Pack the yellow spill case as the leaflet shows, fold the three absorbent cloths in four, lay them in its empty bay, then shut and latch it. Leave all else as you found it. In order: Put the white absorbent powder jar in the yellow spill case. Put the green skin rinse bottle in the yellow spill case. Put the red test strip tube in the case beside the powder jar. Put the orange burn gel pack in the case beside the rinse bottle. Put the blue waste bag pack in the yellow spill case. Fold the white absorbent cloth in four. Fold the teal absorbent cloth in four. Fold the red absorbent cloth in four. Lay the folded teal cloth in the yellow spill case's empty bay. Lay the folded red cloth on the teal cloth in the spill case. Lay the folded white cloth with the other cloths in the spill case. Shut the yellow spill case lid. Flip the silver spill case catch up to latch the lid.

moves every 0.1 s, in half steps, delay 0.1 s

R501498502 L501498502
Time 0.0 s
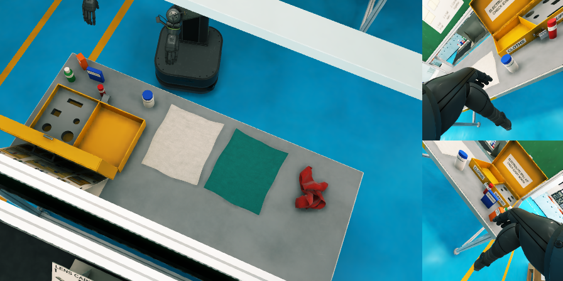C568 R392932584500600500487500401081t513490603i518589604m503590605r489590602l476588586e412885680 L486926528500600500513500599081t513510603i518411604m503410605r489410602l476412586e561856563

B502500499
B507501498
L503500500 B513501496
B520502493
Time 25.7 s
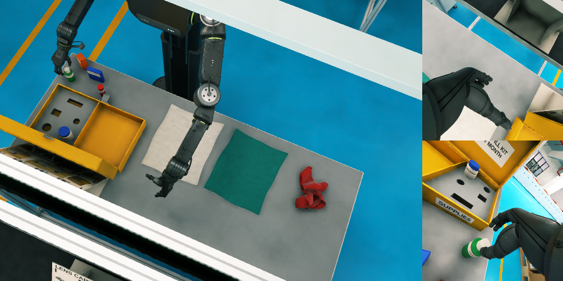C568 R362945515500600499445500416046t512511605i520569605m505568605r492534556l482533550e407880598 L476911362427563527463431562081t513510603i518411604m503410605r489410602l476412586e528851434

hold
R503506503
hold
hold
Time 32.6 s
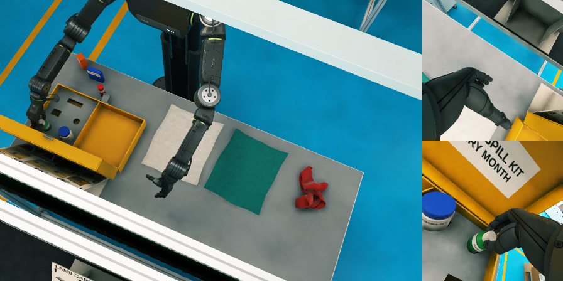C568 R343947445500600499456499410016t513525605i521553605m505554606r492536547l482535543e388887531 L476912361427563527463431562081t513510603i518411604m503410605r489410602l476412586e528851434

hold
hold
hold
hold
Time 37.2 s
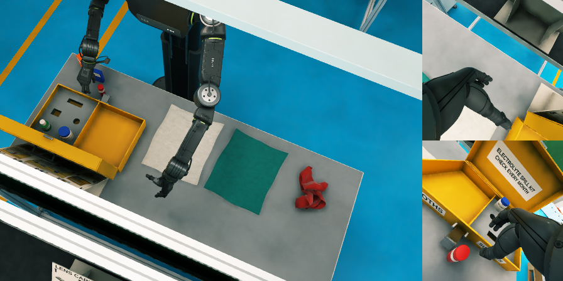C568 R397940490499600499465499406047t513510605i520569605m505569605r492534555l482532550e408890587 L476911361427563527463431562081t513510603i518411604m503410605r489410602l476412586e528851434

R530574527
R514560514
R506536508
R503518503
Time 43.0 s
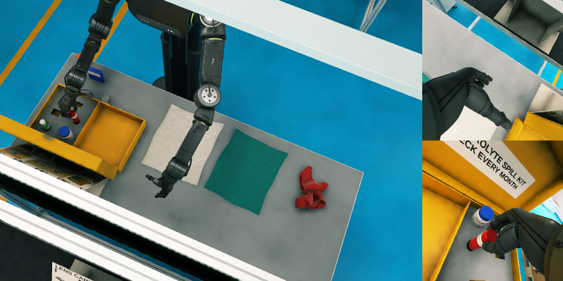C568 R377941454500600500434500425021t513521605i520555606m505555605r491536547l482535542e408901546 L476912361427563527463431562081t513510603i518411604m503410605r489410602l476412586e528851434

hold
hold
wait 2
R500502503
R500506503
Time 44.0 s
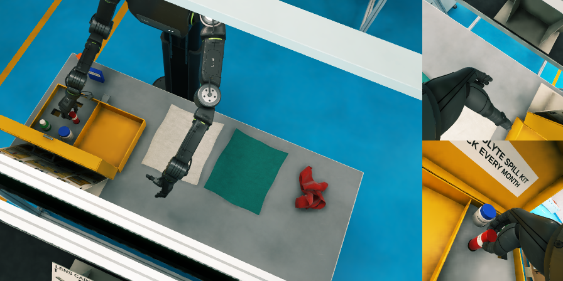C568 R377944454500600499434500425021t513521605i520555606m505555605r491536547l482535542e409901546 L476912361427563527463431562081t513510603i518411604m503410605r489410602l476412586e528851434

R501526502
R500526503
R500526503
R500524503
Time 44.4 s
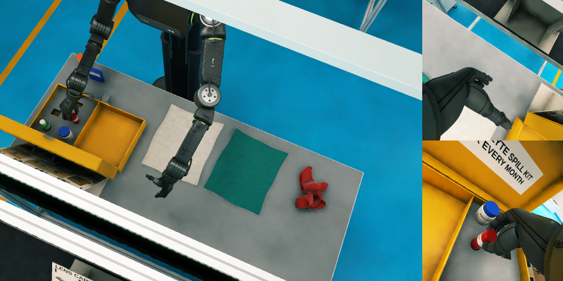C568 R377948453500600499434500425021t513521605i520555605m505555605r491536547l482535542e410902545 L476912361427563527463431562081t513510603i518411604m503410605r489410602l476412586e528851434

R501520502
R501514502
hold
hold
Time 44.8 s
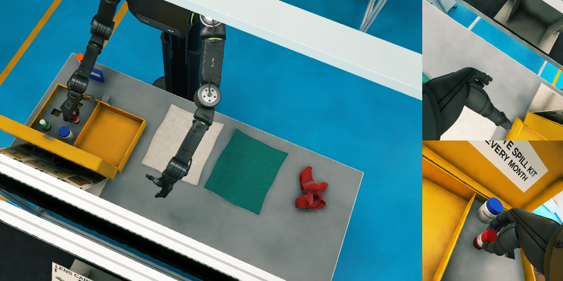C568 R377952454500600499434500425021t513521605i520555605m505555605r491536547l482535542e411902545 L476912361427563527463431562081t513510603i518411604m503410605r489410602l476412586e528851434

hold
R500502503
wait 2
Rt501508498i499495499m500497499
Rt500501500i500499500m500499500
Rt500499500i500501500m500501500
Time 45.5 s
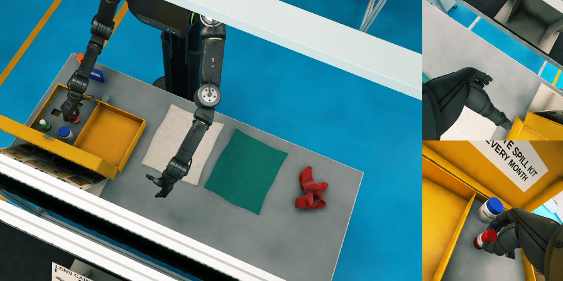C568 R377952454500600499434499425022t513521605i520555606m505555605r491536547l482535542e411902545 L476912361427563527463431562081t513510603i518411604m503410605r489410602l476412586e528851434

Rt500499500i500502500m500502500
Rt500498500i500503500m500503500
Rt500498500i500503500m500503500
Rt500493500i500508500m500508500r500500502l500499503
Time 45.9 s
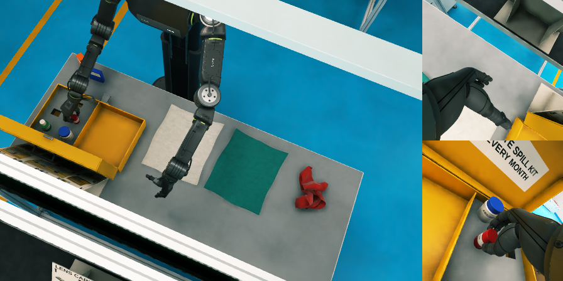C568 R377953454500600499434500425027t513518605i520558606m505557605r491536547l482535542e411902545 L476912361427563527463431562081t513510603i518411604m503410605r489410602l476412586e528851434

Rt500494500m500508500r500499503
Rt500496500r501498504l501498505
Rr500499504l501499503
Rr500500503
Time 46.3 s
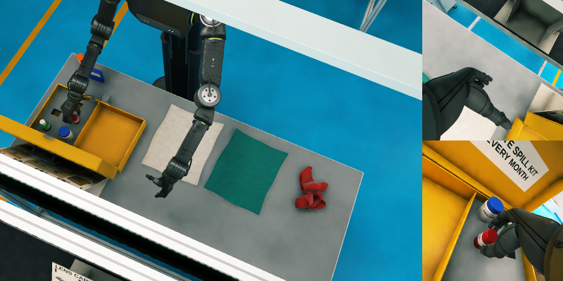C568 R377953454500600499434500425040t513513605i520565606m505565605r492534551l482533546e411902545 L476911361427563527463431562081t513510603i518411604m503410605r489410602l476412586e528851434

Rr500500503l500500501
R501490502l500500501
R501476504l500500501
R501460504r500500502l500500501
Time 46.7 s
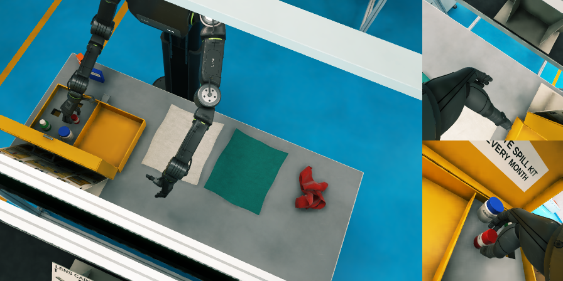C568 R377952454500600499434500425041t513513605i520565606m505566605r492534554l482533548e411902545 L476912361427563527463431562081t513510603i518411604m503410605r489410602l476412586e528851434

R501452507l500500501
R501456504l500500501
hold
hold
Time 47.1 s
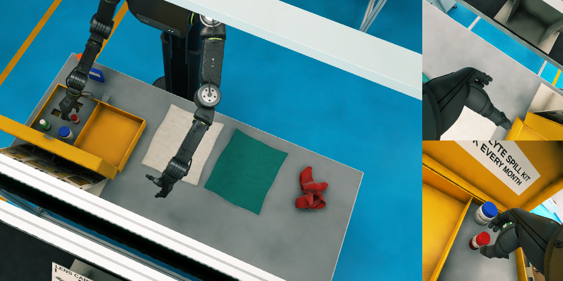C568 R377945454500600499434499425041t513513605i520565606m505566605r492534556l482533549e410902546 L476911361427563527463431562081t513510603i518411604m503410605r489410602l476412586e528851434

R501494502
Rl501500501
hold
hold
hold
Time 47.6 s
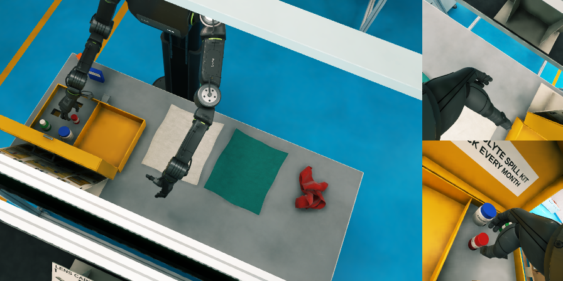C568 R377944454500600499434500425041t513513605i520565606m505566605r492534556l482533550e410902546 L476912361427563527463431562081t513510603i518411604m503410605r489410602l476412586e528851434

R500492513i500501500
R501484527t500498500i500502500m500502500
R500472554
R499462581
R496468603i500501500m500501500
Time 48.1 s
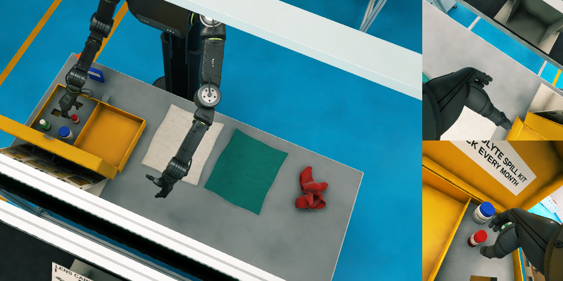C568 R377942457500600499434499425043t513512605i520567606m505567605r492534556l482533550e409902549 L476912361427563527463431562081t513510603i518411604m503410605r489410602l476412586e528851434

R495478615502502499500t500498500i500502500m500501500e491480607
R492488620502504499500m500501500
R490494621500508500500m500502500
R486496622500510500500m500501500
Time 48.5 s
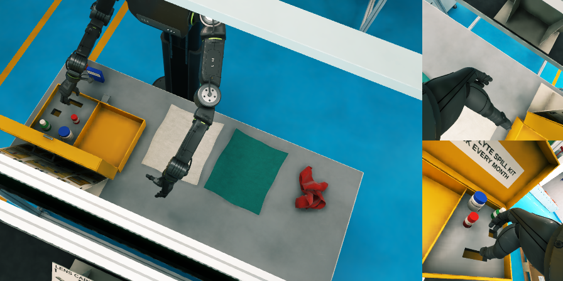C568 R376938474500600499433500426046t513510605i520569606m505568605r492534556l482533550e408899566 L476911361427563527463431562081t513510603i518411604m503410605r489410602l476412586e528851434

R486498622500510500500t500499500i500501500m500501500
R486498622501512502500
R488498622503512500500m500501500
R488498622503512500500
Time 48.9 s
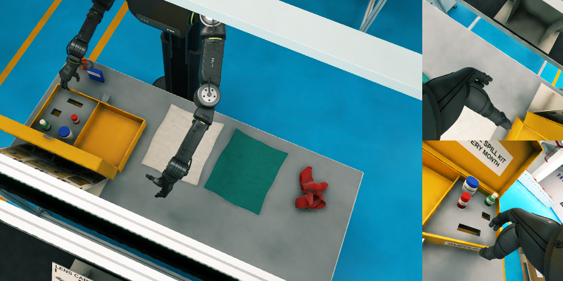C568 R374938493500600499429499429048t513509605i520570606m505569605r492534556l482533550e411894583 L476911361427563527463431562081t513510603i518411604m503410605r489410602l476412586e528851434

R490498621500512500500t500499500i500501500
R494498623500512500500
R500500624500512500500
R510504621
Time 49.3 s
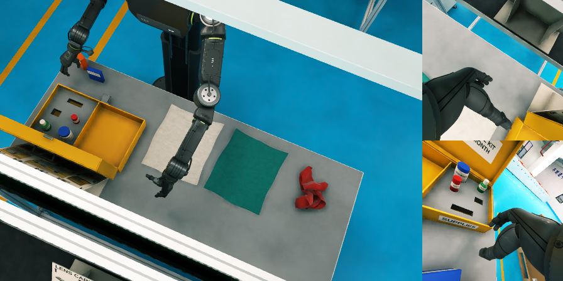C568 R372938512500600499425500434049t513508605i520570606m506570605r492534556l482533550e417885598 L476911361427563527463431562081t513510603i518411604m503410605r489410602l476412586e528851434

R518514614501506502500
R520540595
R518566570
R513572541
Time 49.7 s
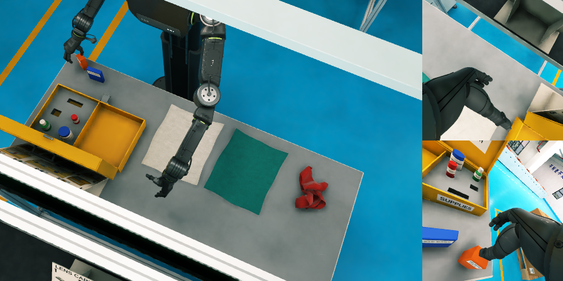C568 R374940529500600499422499437050t513508605i520570606m506570605r492534556l482533550e426876609 L476911362427563527463431562081t513510603i518411604m503410605r489410602l476412586e528851434

R508560522
R502538509
hold
R501506502
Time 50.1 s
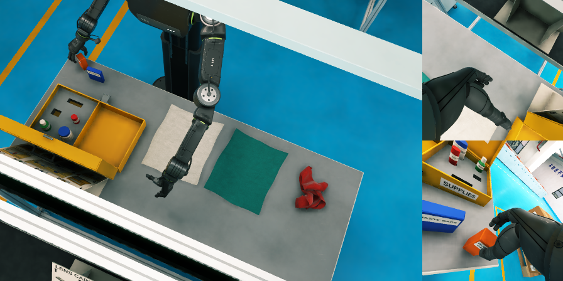C568 R375950534500600500422500437050t513508605i520570606m506570605r492534556l482533550e430877608 L476911361427563527463431562081t513510603i518411604m503410605r489410602l476412586e527851434

hold
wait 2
Rt500502500i500498500m500497500
Rt500504500i500496500m500495500
Rm500495500
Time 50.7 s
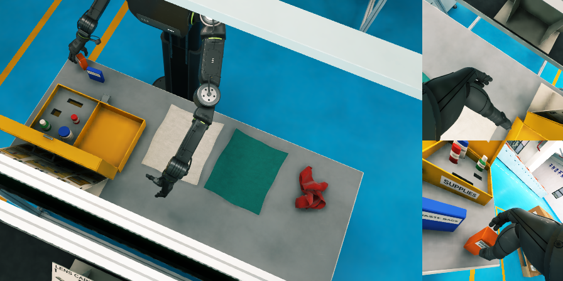C568 R375951534500600500422500437048t513509605i520570606m505569605r492534556l482533550e430877608 L476911361427563527463431562081t513510603i518411604m503410605r489410602l476412586e527851434

Rt500504500i500495500m500495500
Rt500504500i500494500m500495500
Rt500504500i500494500m500495500
Rt500504500i500493500m500495500
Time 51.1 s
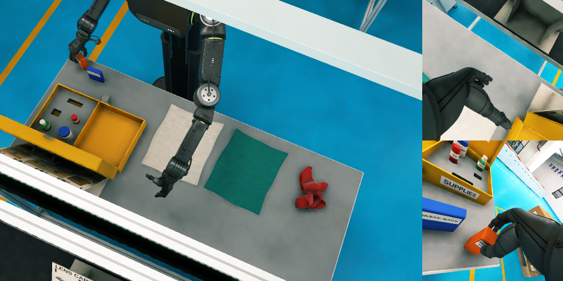C568 R375951534500600500422500437037t513513605i520563606m505562605r492534556l482533550e430877608 L476911362427563527463431562081t513510603i518411604m503410605r489410602l476412586e527851434

Rt500505500i500493500m500495500
Rt500505500i500493500m500495500
Rt500505500i499493500m500495500
Rt500502499i499497499m500499499
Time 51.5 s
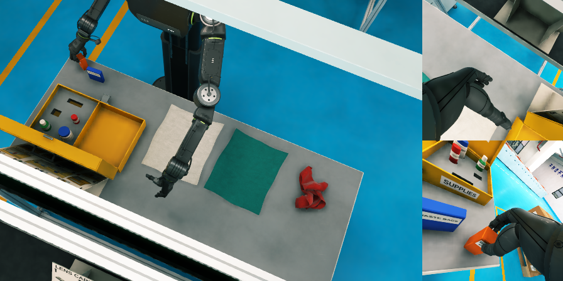C568 R375951534500600500422500437028t513517605i521557606m505557606r492534556l482533550e430877608 L476911361427563527463431562081t513510603i518411604m503410605r489410602l476412586e527851434

Rt501507499i499496499m500498499r500500499l500500499
Rt501513497i499495498m500497498r500500497l500500498
Rt501515497i499493498m500495498
Rl501500498
Ri499492498m499494498r500500498l501500498
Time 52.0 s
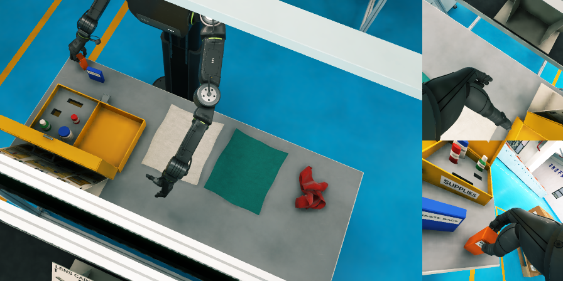C568 R375951534500600500422500437026t512518605i520556606m506557605r492534554l482533549e430877608 L476911361427563527463431562081t513510603i518411604m503410605r489410602l476412586e527851434

Rt502514497r500500498
Rr500500498l500500498
hold
Rr500500498l500500498
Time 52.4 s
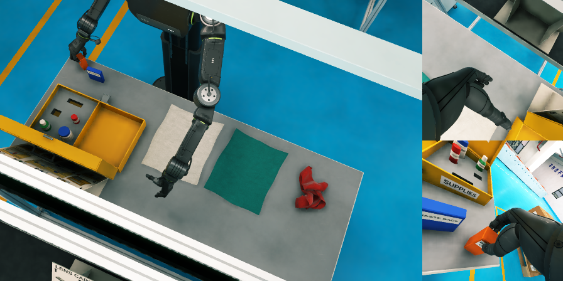C568 R375951534500600500422500437026t512518605i520556606m505556605r492534552l483533547e430878608 L476911361427563527463431562081t513510603i518411604m503410605r489410602l476412586e527851434

hold
R501498502
R501488502r500501498l500501499
R501474502
R500446500e484474518
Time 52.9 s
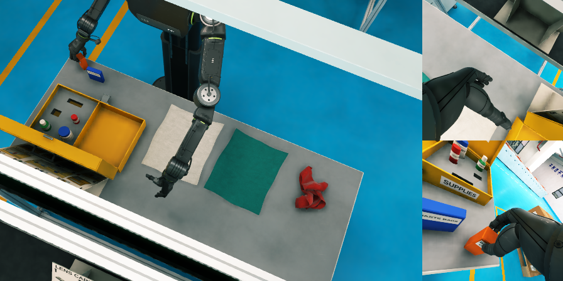C568 R375950534500600500422500437026t512518605i520556606m505556605r492534549l482533544e430877608 L476911361427563527463431562081t513510603i518411604m503410605r489410602l476412586e527851434

R498422494
R491412473500496500500t501514497r499501499l500501499
R482414453500490500500
R475430430500484500500
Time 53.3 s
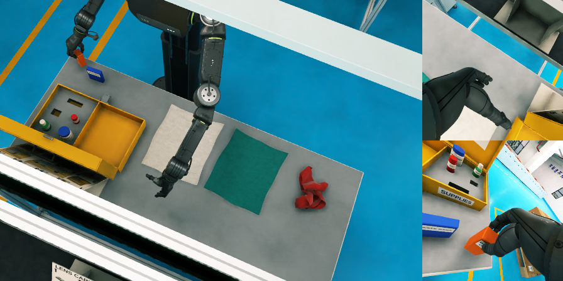C568 R375939532500600500423500437026t512518605i520556606m505556605r492535548l482534544e427873611 L476911362427563527463431562081t513510603i518411604m503410605r489410602l476412586e528851434

R471446416500480500500
R467466406500476500500
R466480401500474500500
R467490398500472500500
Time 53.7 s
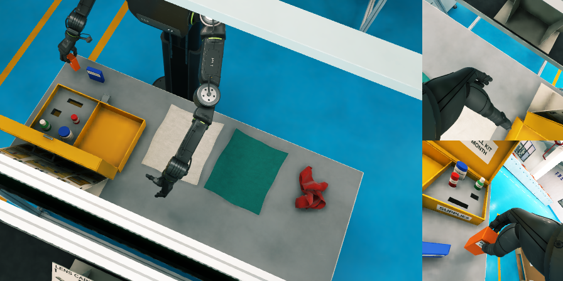C568 R370931519500600500430500429026t512518605i520556606m505556605r491535547l482535543e414874607 L476911361427563527463431562081t513510603i518411604m503410605r489410602l476412586e527851434

R468494397499472498500
R470496396499472498500
R470498396500472500500
R468498397498474501500
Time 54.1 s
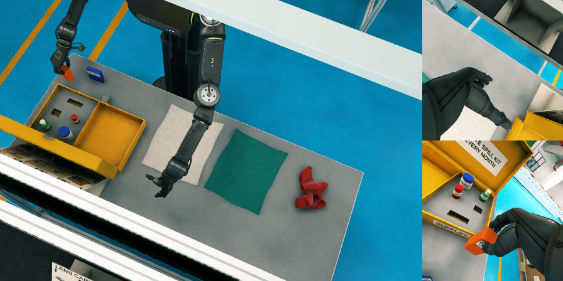C568 R365931503501600500442500419026t512518605i520556606m505556605r491535547l482535543e398877596 L476911361427563527463431562081t513510603i518411604m503410605r489410602l476412586e528851434

R467498396498474501500
R467498396498478501500
R467500396498480501500
R465504397498484501500
